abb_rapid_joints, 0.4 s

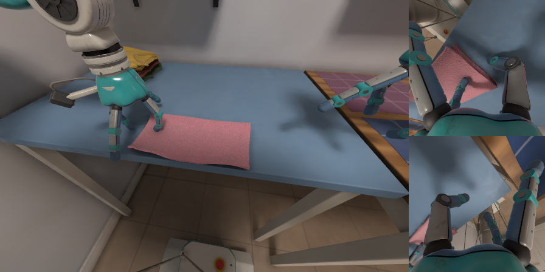R joints 58 64 -60 124 79 -89 -108, 370 -249 892, 1 1 -100, -100 2 -1, 41, tips 0 -27 123, 92 0 112, 0 27 123, -96 0 108. L joints 68 55 -84 118 73 -70 -12, 371 190 818, 0 -8 -100, 1 100 -8, 50, tips 0 32 123, 96 0 108, 0 -32 123, -96 0 108. Torso joints 438. Base. Head 9 46. Camera 156 12 1031, 69 10 -72, 15 -99 0
T_ROB_R: MoveAbsJ [58.0,63.9,-60.3,124.5,78.9,-88.7,-108.3], vmax, fine, tool0;
T_ROB_R: g_MoveTo 40.5;
T_ROB_R: Set_thumb [0.0,-26.9,122.8];
T_ROB_R: Set_index [92.0,0.0,112.2];
T_ROB_R: Set_middle [0.0,27.0,122.8];
T_ROB_R: Set_ring [-96.2,0.0,108.4];
T_ROB_L: MoveAbsJ [67.7,55.5,-83.8,118.1,73.5,-69.7,-12.3], vmax, fine, tool0;
T_ROB_L: g_MoveTo 50.1;
T_ROB_L: Set_thumb [0.0,31.7,123.0];
T_ROB_L: Set_index [96.0,0.0,108.2];
T_ROB_L: Set_middle [0.0,-31.8,123.0];
T_ROB_L: Set_ring [-96.4,0.0,108.1];
Set_torso [437.9];
Set_base [0.0,0.0,0.0];
Set_head [8.7,45.9];

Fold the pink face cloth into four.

T_ROB_R: MoveAbsJ [58.0,63.8,-60.3,124.4,79.0,-88.7,-108.3], vmax, fine, tool0;
T_ROB_R: Set_thumb [0.0,-27.1,122.7];
T_ROB_R: Set_index [96.0,0.0,108.2];
T_ROB_R: Set_ring [-96.3,0.0,108.3];
T_ROB_L: MoveAbsJ [67.2,55.1,-84.1,117.8,72.8,-69.4,-12.2], vmax, fine, tool0;
T_ROB_L: g_MoveTo 50.0;
T_ROB_L: Set_thumb [0.0,31.4,122.9];
T_ROB_L: Set_index [95.9,0.0,108.3];
T_ROB_L: Set_middle [0.0,-31.6,123.0];
T_ROB_L: Set_ring [-96.5,0.0,108.1];
